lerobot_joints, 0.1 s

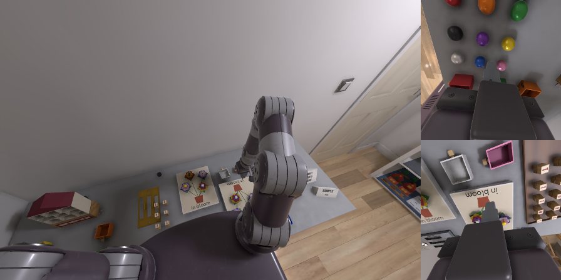R joints 24 26 37 109 -1 7 -22, 329 -306 112, -1 0 -100, -3 -100 0, 0. L joints 74 34 51 83 1 12 15, 156 517 51, 0 0 -100, 100 0 0, 0. Torso joints 815. Base. Head -17 50. Camera 15 -22 867, 62 -19 -76, -30 -96 0
{"right_j1.pos": 23.6, "right_j2.pos": 26.4, "right_j3.pos": 37.4, "right_j4.pos": 109.4, "right_j5.pos": -0.5, "right_j6.pos": 7.2, "right_j7.pos": -21.5, "right_grip.pos": 0, "left_j1.pos": 74.0, "left_j2.pos": 33.6, "left_j3.pos": 50.7, "left_j4.pos": 83.4, "left_j5.pos": 0.7, "left_j6.pos": 12.2, "left_j7.pos": 15.3, "left_grip.pos": 0, "t1.pos": 815.0, "forward.pos": 0.0, "left.pos": 0.0, "turn_left.pos": 0.0, "pan.pos": -17.2, "tilt.pos": 49.8}

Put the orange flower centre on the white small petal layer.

{"right_j1.pos": 23.6, "right_j2.pos": 26.4, "right_j3.pos": 37.3, "right_j4.pos": 109.4, "right_j5.pos": -0.5, "right_j6.pos": 7.2, "right_j7.pos": -21.5, "right_grip.pos": 0, "left_j1.pos": 73.4, "left_j2.pos": 35.9, "left_j3.pos": 50.8, "left_j4.pos": 81.7, "left_j5.pos": 0.7, "left_j6.pos": 11.4, "left_j7.pos": 15.8, "left_grip.pos": 0, "t1.pos": 815.0, "forward.pos": -0.1, "left.pos": -0.2, "turn_left.pos": 0.0, "pan.pos": -17.1, "tilt.pos": 49.8}
